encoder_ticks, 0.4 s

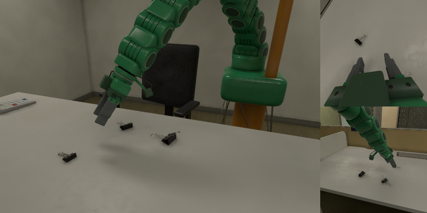R joints -64 19 -2 17 -29 8 51, 461 765 836, 41 38 -83, 65 -76 -3, 57. Camera 109 1217 1084, 32 -87 -37, -94 -35 1
1316,2269,2031,2242,1716,2142,2629,57

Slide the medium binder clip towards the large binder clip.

1352,2317,1984,2169,1705,2194,2797,57
